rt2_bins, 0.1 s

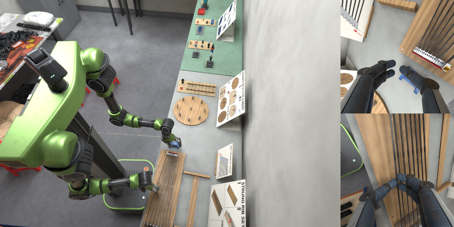R 322 -194 858, 42 -12 -90, 87 -23 44, 0, tips 0 -8 146, 12 8 147, -12 8 147. L 470 108 897, 55 -8 -83, -83 -20 -52, 8, tips 0 13 145, 12 -12 146, -12 -12 146. Base. Camera 474 -470 2178, -4 55 -83, 100 2 -3

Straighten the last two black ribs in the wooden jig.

0 128 127 124 128 128 128 255 128 128 128 128 128 128 128 128 128 128 128 128 128 128 128 237 128 128 128 128 128 128 128 128 128 128 128 128
